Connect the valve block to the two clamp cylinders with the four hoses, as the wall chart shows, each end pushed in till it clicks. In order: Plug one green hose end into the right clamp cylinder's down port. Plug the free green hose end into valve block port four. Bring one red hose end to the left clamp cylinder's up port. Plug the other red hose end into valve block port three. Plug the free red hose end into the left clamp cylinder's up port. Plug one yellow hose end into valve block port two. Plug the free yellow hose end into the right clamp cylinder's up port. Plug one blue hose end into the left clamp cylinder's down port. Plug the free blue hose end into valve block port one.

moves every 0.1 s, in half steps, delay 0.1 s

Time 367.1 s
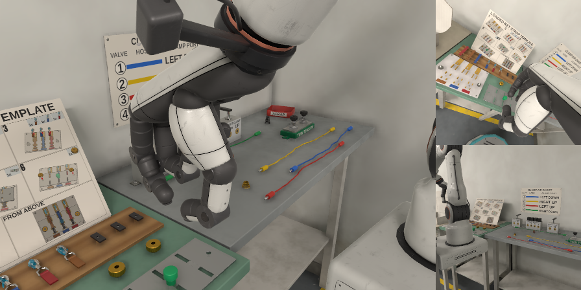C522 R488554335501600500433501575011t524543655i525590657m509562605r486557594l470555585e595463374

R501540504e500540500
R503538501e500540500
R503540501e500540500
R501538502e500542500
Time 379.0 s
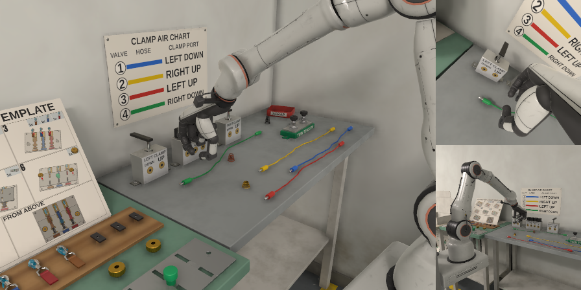C522 R484603482500600500431500572011t524543655i525590656m509562605r486557594l470555585e577492396

R500518494
hold
hold
R502498499
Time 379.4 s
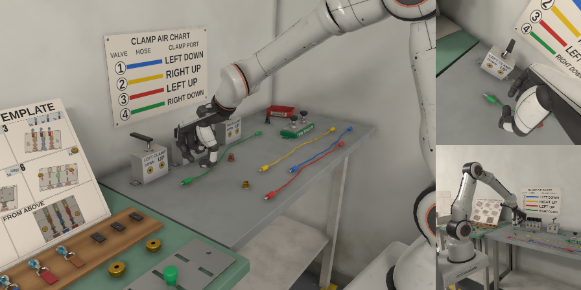C522 R484607481500600500428500570011t524543655i525590656m509562605r486557594l470555585e576493397

R499502498
R491514493
R482530485
R479542482
R481544483501500502500
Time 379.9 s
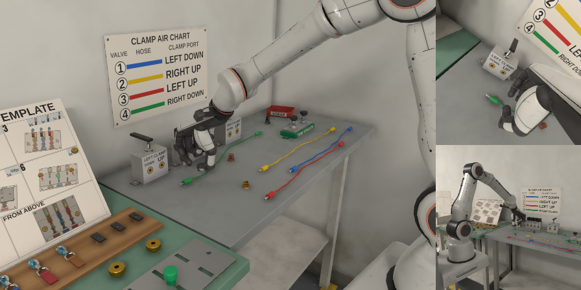C522 R482610480500600500429501570011t524543655i525590656m509562605r486557594l470555585e574494398

R489538487
R495528493
R499514498
R501504497
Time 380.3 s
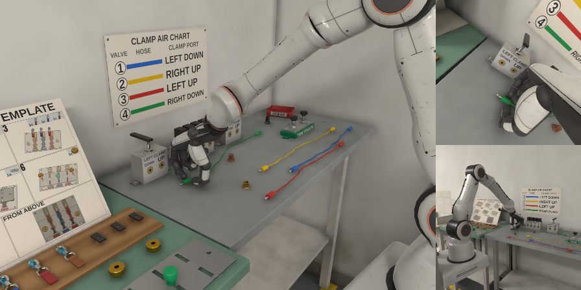C522 R479619477500600500429500570011t524543655i525590656m509562605r486557594l470555585e569496401

Ri500501501
hold
Rt500502500i500499501
Rt500505500i500496501
hold
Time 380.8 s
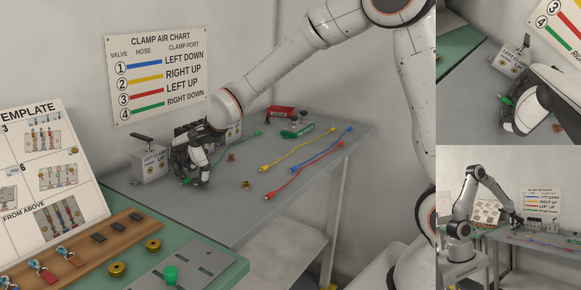C522 R478619477499600500429499570010t524544655i525589656m509562605r486557594l470555585e569496401

Rt500504500i500496501
Ri500496501
Rt500502500i500496501
R506504498t500503500i500495501
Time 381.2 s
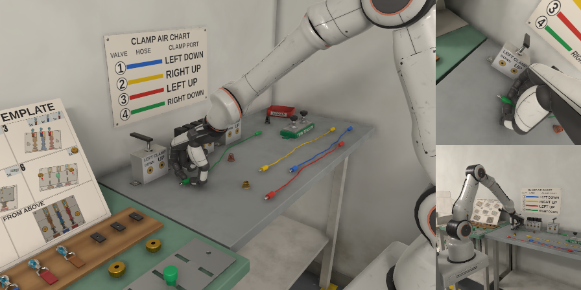C522 R478619477499600500429499570003t524549655i525585656m509562605r486557594l470555585e569496401

Rt500504500i500495501
Rt500499500i500499500
Rt502510495i502491495m500500498r500501498l501500498
Rt503521488i504481488m500500495r500500496l501500496
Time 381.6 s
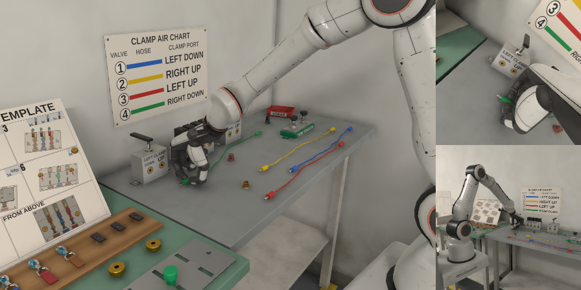C522 R478619477499600500429499570000t524550655i526582657m509562605r486557594l470555585e569496401

Rt504528483i505474483r500500496
Rm500500495r500500496l501501496
Rt505527485i504475485m500500496r500500496l501501496
Rt505527485m500500496r500500496
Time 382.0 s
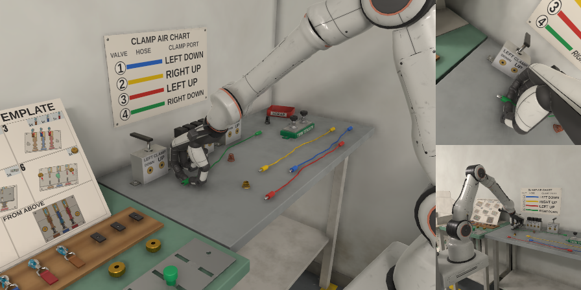C522 R478619477499600500429500570000t524553653i527580655m509562600r486557590l470556581e569496401

Rm500500496r500501496l500501497
Rm500500496r500501496l500501497
R504498501m500500496r500501496l500501497
R504482501500502500500m500501496r499501496l500501497
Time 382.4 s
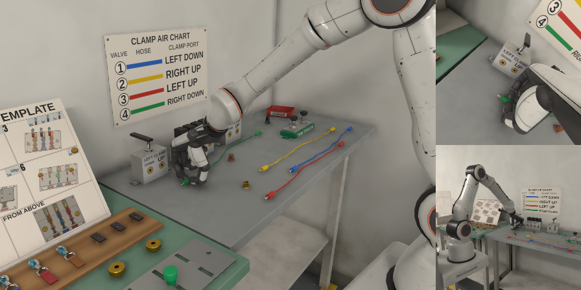C522 R478619477499600500429500570000t524553653i526580655m509562594r486557584l470557576e569496401

R504460505500504500500
R505432513500508500500m500502498r499502498l500501498
R508414523500514500500
R508402529500518500500
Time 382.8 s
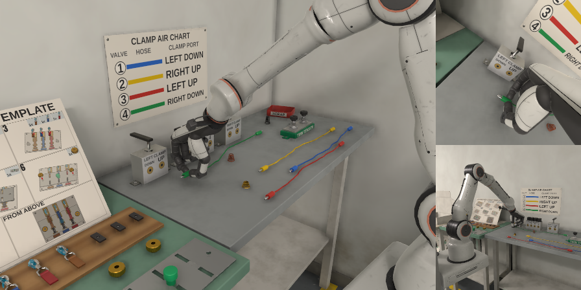C522 R479612478499600500431500572000t524553654i526579655m509563590r486559581l469559573e572494398

R509396531500518500500m500500499r500502499
R509392531501518497500
R510394530501518497500
R509392531500520500500
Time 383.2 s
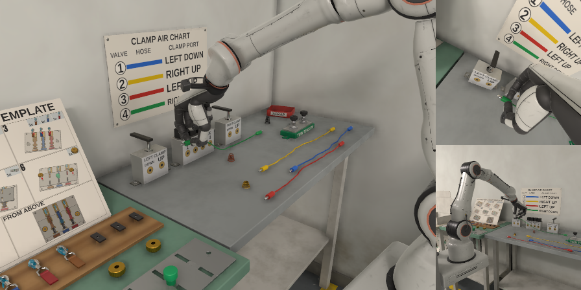C522 R480590485499600500441500581000t524553654i526579655m509564589r486561580l469559572e577492395

R509394531500520500500
R509394531501518497500
R509394531501518497500
R509394531499518498500
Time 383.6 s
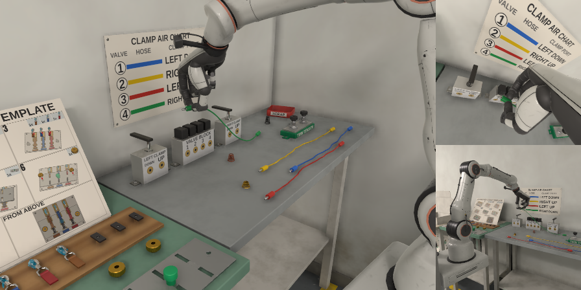C522 R482567492499600500454500589000t524553654i526579655m509564589r486561580l469559572e578492394

R510396530500520500500
R520398533500520500500
R534404537499522498500
R554416540499522498500
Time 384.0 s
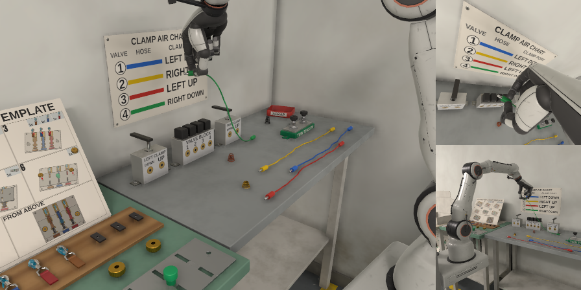C522 R484545499499600500467500594000t524553654i526579655m509564589r486561580l469559572e575493397

R571434541502522499500
R588456539502522499500
R598474538499520498500
R604488538499518498500
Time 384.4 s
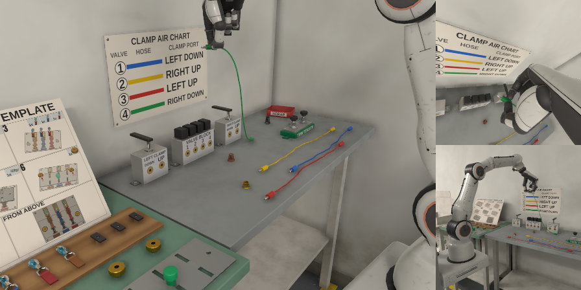C522 R498531508499600500484500599000t524553654i526579655m509564589r486561580l469559572e576494400

R604494536499518498500
R603496534501518497500
R605496535501518497500
R603494534500518500500
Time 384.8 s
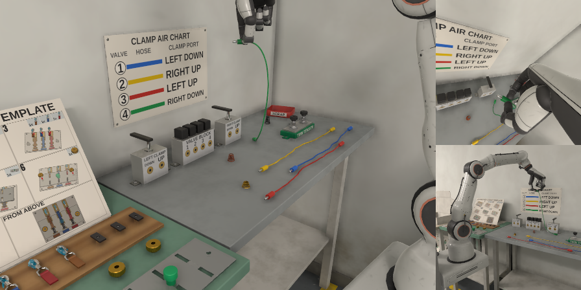C522 R521529516500600500497500600000t524553654i526579655m509564589r486561580l469559572e582492399

R603494534500518500500
R601498535501518497500
R600500533501520497500
R594512533501522497500
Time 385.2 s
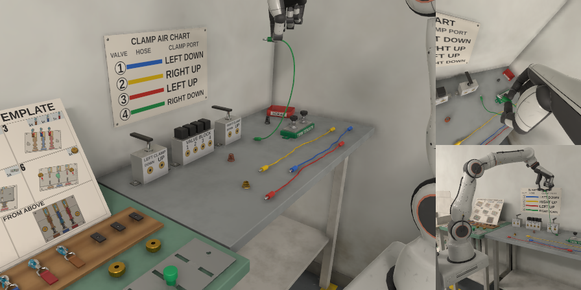C522 R543528524499600500511500599000t524553654i526579655m509564589r486561580l469559572e586491400

R583532531501524497500
R549558525501524497500
R514574516501524497500
R487582506501520497500
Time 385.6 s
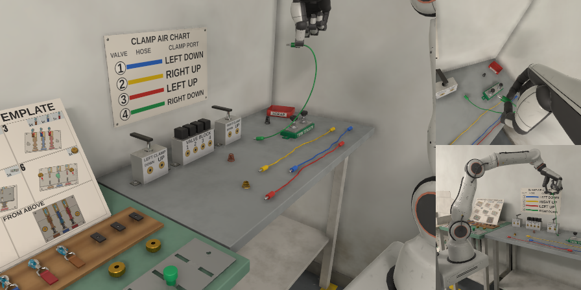C522 R560535531499600500528500596000t524553654i526579655m509564589r486561580l469559572e588492401

R472578499501516497500
R466574495499514498500t506528484
R465570495499514498500
R465572497502514499500
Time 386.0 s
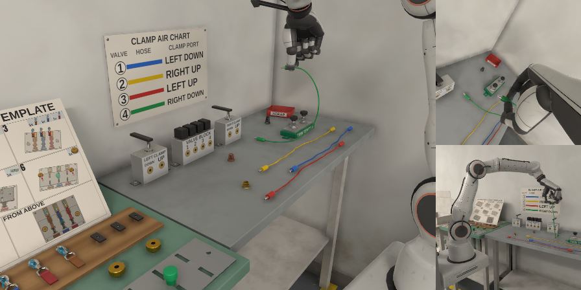C522 R556553532500600500541500591000t524553654i526579655m509564589r486561580l469559572e586493403

R467574497502512499500
R469570496500512500500
R467572497500514500500
R467572497500514500500
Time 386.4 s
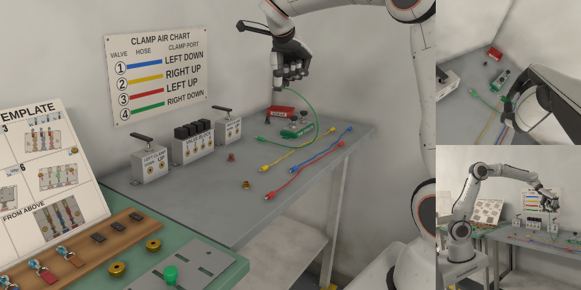C522 R548569531500600500550500587000t524553654i526579655m509564589r486561580l469559572e581495407

R467572497500512500500
R467570497501512502500
R467570497501512502500
R469570496500514500500
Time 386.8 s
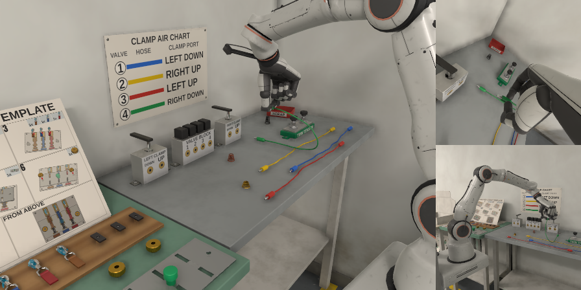C522 R541585531500600500559500581000t524553654i526579655m509564589r486561580l469559572e576499413

R471566495500512500500
R475552496500510500500
R484534497500506500500
R491516499
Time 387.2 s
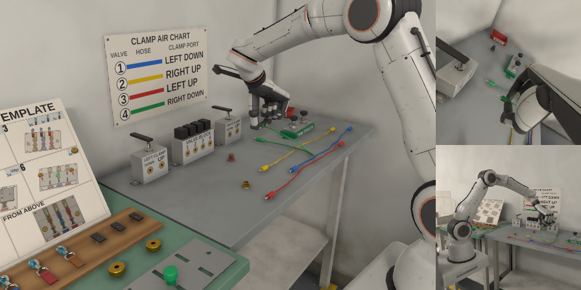C522 R534599530500600500566500575000t524553654i526579655m509564589r486561580l469559572e569504419

hold
R502498499501500502500
hold
hold
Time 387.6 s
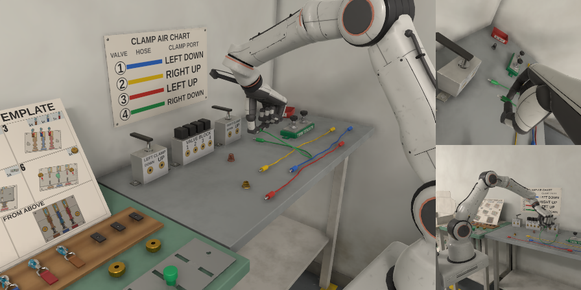C522 R533602530500600500567500574000t524553654i526579655m509564589r486561580l469559572e568505420

hold
hold
hold
hold
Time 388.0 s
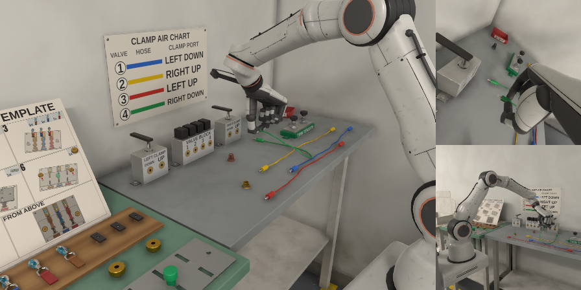C522 R533602530500600500567500574000t524553654i526579655m509564589r486561580l469559572e568505420

R490506508
R477518519500502500500
R463532528500504500500
R457536534
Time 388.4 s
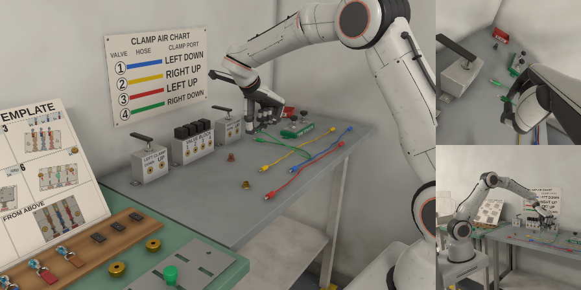C522 R530604532500600500567500574000t524553654i526579655m509564589r486561580l469559572e566507422

R457532534503502501500
R460524531
R466514524
R475508519
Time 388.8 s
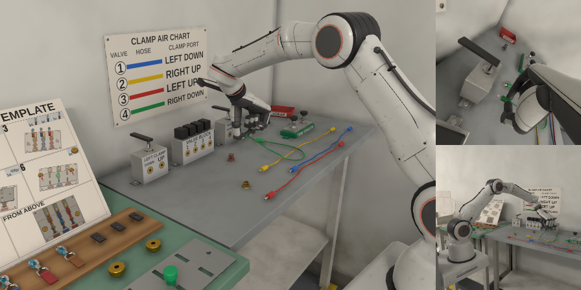C522 R521611540500600500569500573000t524553654i526579655m509564589r486561580l469559572e559517430

R489502510
hold
hold
R502498499501500502500
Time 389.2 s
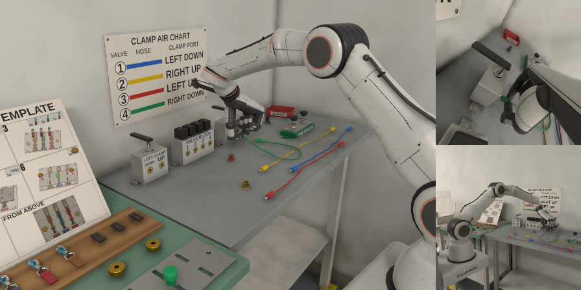C522 R518612543500600500569500573000t524553654i526579655m509564589r486561580l469559572e557521433

hold
hold
hold
hold
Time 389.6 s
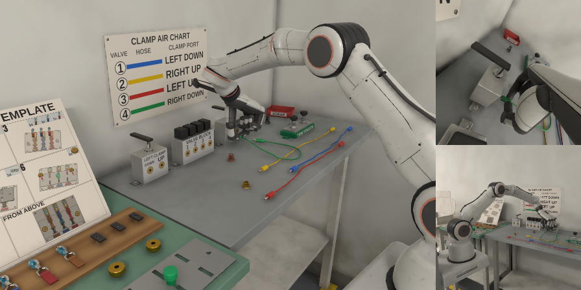C522 R518612543499600500569500573000t524553654i526579655m509564589r486561580l469559572e557521433

hold
R500498500
R498498501
R494500502
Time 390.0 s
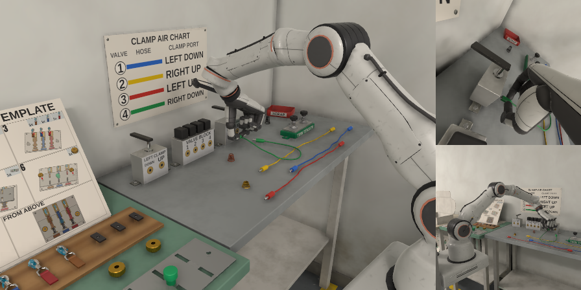C522 R518612543499600500569500573000t524553654i526579655m509564589r486561580l469559572e557521433

R493498505
R490498508
R488498508
R486496509501500502500
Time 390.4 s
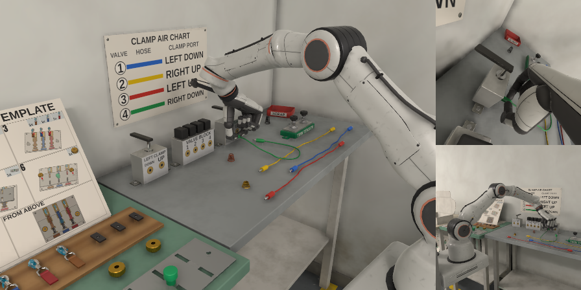C522 R516612544499600500569500573000t524553654i526579655m509564589r486561580l469559572e556523434

R481494511
R479496512
R476496515t506527484i506474483
R479496512
